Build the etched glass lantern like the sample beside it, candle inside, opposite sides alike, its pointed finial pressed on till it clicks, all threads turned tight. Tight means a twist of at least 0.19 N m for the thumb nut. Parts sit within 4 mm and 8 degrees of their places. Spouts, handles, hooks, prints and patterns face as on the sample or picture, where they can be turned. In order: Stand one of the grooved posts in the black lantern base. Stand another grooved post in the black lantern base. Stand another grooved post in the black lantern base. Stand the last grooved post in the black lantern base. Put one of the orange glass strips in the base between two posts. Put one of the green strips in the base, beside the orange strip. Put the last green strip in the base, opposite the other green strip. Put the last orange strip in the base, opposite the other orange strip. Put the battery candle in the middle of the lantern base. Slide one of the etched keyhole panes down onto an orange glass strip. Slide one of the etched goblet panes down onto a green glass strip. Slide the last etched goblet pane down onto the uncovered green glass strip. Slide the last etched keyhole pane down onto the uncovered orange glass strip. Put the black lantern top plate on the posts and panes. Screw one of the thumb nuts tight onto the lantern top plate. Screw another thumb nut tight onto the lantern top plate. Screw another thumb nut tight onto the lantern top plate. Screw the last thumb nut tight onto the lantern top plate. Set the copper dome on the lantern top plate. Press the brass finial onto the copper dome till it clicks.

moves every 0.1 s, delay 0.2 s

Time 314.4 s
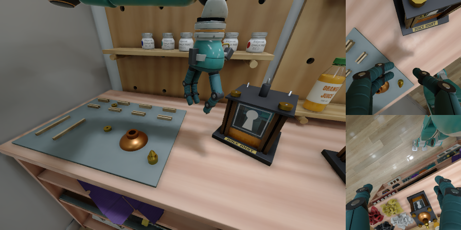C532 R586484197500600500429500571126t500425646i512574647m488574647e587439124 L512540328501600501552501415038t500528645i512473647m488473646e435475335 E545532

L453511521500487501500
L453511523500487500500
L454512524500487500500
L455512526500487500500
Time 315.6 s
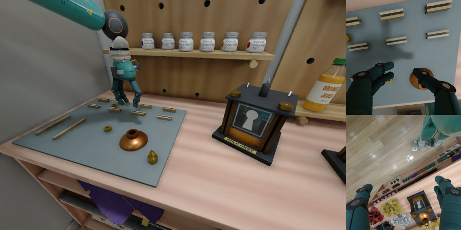C532 R586484197500600500429500571126t500425646i512574647m488574647e587439124 L454554362500600500590500457038t500528645i512473647m488473646e399463322 E545532

L464511538500488500500
L465511539500488501500e508513505
L466510538501488501500
L470509536501489500500
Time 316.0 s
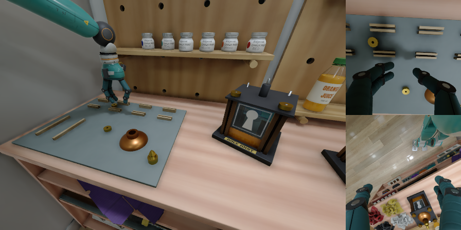C532 R586484197500600500429500571126t500425646i512574647m488574647e587439124 L440558376500600500596500473038t500528645i512473647m488473646e399466323 E545532

L475510528501491500500
L484509518501494500500
L492507509
hold
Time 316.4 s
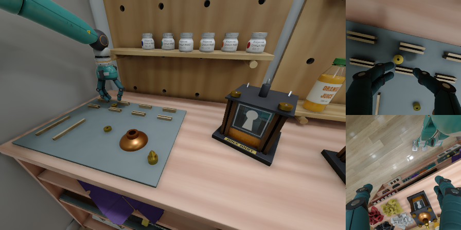C532 R586484197500600500429500571126t500425646i512574647m488574647e587439124 L426563391500600500599500490038t500528645i512473647m488473646e405475326 E545532

L499500500500500501500
L500500500
hold
hold
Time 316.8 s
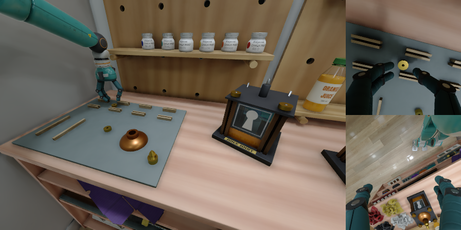C532 R586484197500600500429500571126t500425646i512574647m488574647e587439124 L425564392500600500600500491038t500528645i512473647m488473646e406476326 E545532

hold
L500504500
L500510501
L500515501
L500516500
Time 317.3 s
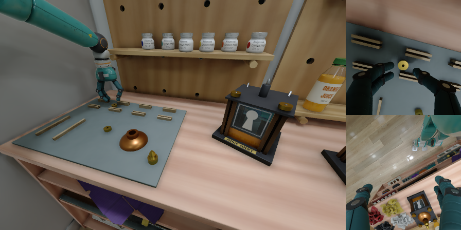C532 R586484197500600500429500571126t500425646i512574647m488574647e587439124 L425566392500600500600500491038t500528645i512473647m488473646e407478327 E545532

L500514500
L499511500
L499506500
L500502500
